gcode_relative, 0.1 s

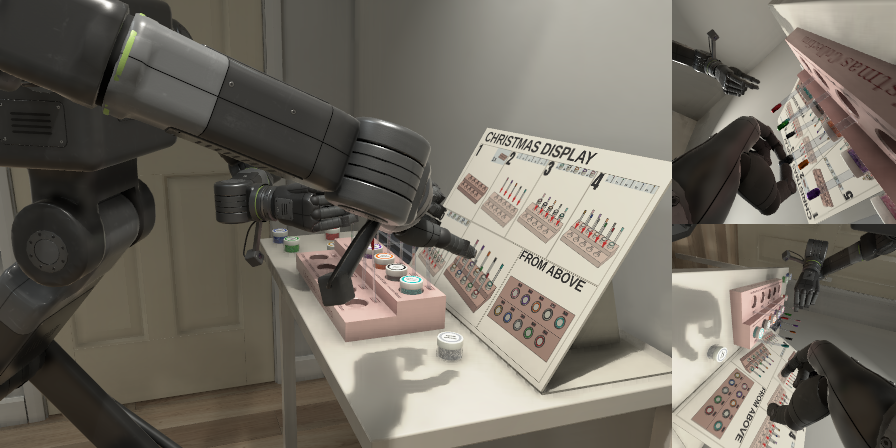R 533 -217 177, 71 50 -50, -58 81 0, 25, tips 15 19 125, 15 75 126, 6 43 74, -10 40 66, -21 39 59. L 405 63 139, 93 35 2, -35 93 -4, 1, tips 18 -35 106, 19 -56 107, 6 -46 63, -10 -43 56, -22 -42 51. Base. Camera 488 -840 367, -13 96 -26, 99 13 0

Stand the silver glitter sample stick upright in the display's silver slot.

T1 G91 G1 X0.0 Y0.0 Z0.0 A0.0 B0.0 C0.0 S25.5
T2 G91 G1 X-0.3 Y-0.2 Z-2.4 A0.2 B-0.2 C0.0 S0.4
